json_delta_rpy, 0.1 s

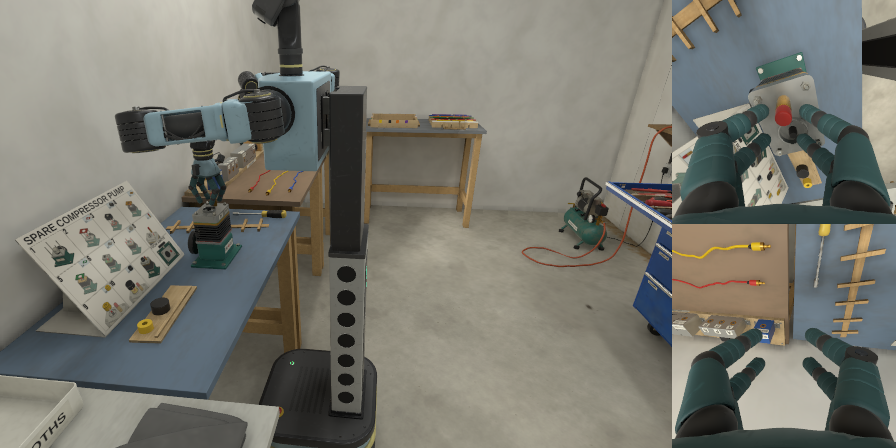R 369 -410 326, 32 -19 -93, 2 98 -19, 44, tips 19 -30 131, 19 30 131, -19 30 131, -19 -30 131. L 350 -31 208, 0 0 -100, -95 30 0, 31, tips 19 23 131, 19 -23 131, -19 -23 131, -19 23 131. Base. Camera -204 1111 667, 11 -90 -42, -99 -12 0

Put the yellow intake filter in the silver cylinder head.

{"left": {"position": {"x": -0.1, "y": 0.8, "z": 4.6}}}
